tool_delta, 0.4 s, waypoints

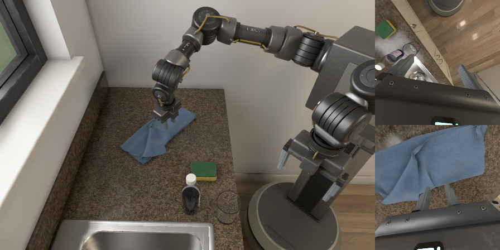R -71 776 766, 3 99 15, 66 -13 74, 34. L 285 542 347, 0 100 0, 69 0 -72, 110. Camera 850, 0 72 70, 100 -1 0

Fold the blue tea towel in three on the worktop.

R451418501514491500507 L500500500
